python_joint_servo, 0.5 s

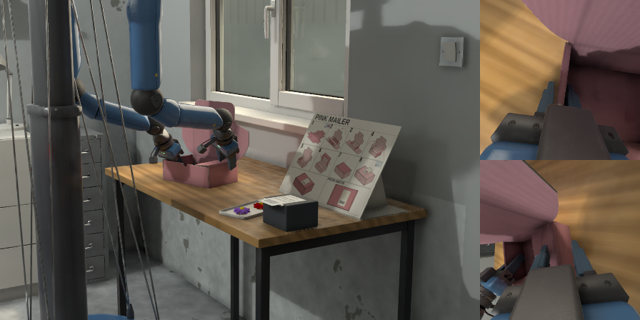R joints 0 -8 89 32 -50 -8, 485 -129 846, 53 40 -75, 3 -89 -45, 45. L joints -24 -6 78 -26 -43 39, 472 110 788, 58 7 -81, 3 -100 -6, 24. Torso joints 803. Base. Camera -1270 -1868 1312, 71 68 -18, 69 -72 0
right.servo_j([0.007, -0.144, 1.546, 0.552, -0.877, -0.146])
right.gripper.move(0.045)
left.servo_j([-0.425, -0.099, 1.353, -0.452, -0.757, 0.688])
left.gripper.move(0.024)
torso.move(0.803)
base.move(0.000, 0.000, 0.000)

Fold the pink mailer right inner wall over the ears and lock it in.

right.servo_j([-0.285, -0.113, 1.540, -0.055, -0.867, 0.302])
right.gripper.move(0.042)
left.servo_j([-0.429, -0.085, 1.278, -0.551, -0.690, 0.793])
torso.move(0.801)
